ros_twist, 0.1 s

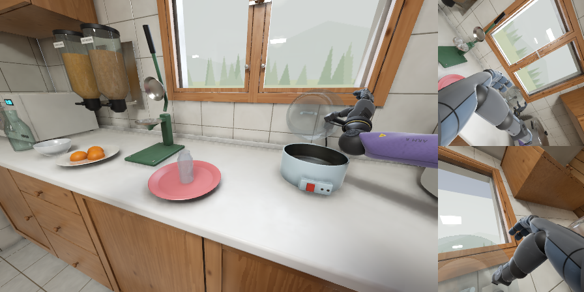R 534 -682 265, 83 -56 0, -38 -56 74, 74, tips 17 -5 105, 26 85 106, 7 85 106. L 448 42 492, -32 -94 9, -91 33 25, 83, tips 17 11 104, 26 -92 107, 7 -92 107. Camera 227 -41 317, 85 -39 -36, -42 -91 0

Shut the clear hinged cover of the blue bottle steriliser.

right_twist: {linear: {x: -0.002, y: -0.008, z: 0.000}, angular: {x: -0.02, y: -0.04, z: -0.02}}
right_gripper: {position: 0.075}
right_thumb: {thumb_x: 0.000, thumb_y: 0.000, thumb_z: 0.000}
right_index: {index_x: 0.000, index_y: 0.000, index_z: 0.000}
right_middle: {middle_x: 0.000, middle_y: 0.000, middle_z: 0.000}
left_twist: {linear: {x: 0.000, y: 0.000, z: 0.000}, angular: {x: 0.00, y: 0.00, z: 0.00}}
left_gripper: {position: 0.083}
left_thumb: {thumb_x: 0.000, thumb_y: 0.000, thumb_z: 0.000}
left_index: {index_x: 0.000, index_y: 0.000, index_z: 0.000}
left_middle: {middle_x: 0.000, middle_y: 0.000, middle_z: 0.000}
